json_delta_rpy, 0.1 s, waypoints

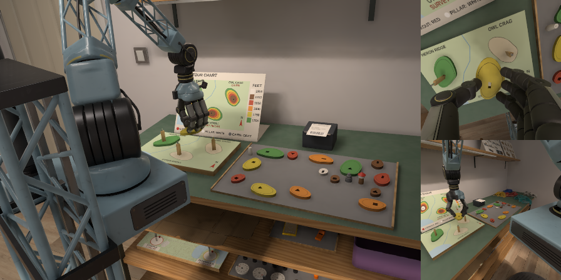R 571 361 146, 0 -1 -100, -4 -100 1, 41, tips 0 -32 176, 30 28 179, 0 33 179, -30 23 178. Base. Camera -219 -661 661, 59 69 -42, 73 -68 -9

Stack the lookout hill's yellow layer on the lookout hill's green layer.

{"arm": {"position": {"x": -8.2, "y": 92.2, "z": -0.1}, "rotation": {"roll": 0.3, "pitch": 0.0, "yaw": -3.0}, "grip": 0.17, "thumb": {"thumb_x": 0.0, "thumb_y": 9.4, "thumb_z": -2.3}, "index": {"index_x": 0.0, "index_y": -5.0, "index_z": -1.3}, "middle": {"middle_x": 0.0, "middle_y": -6.5, "middle_z": -1.4}, "ring": {"ring_x": 0.0, "ring_y": -2.2, "ring_z": 0.3}}, "base": {"forward": 0.3, "left": 0.0, "turn_left": 0.0}}
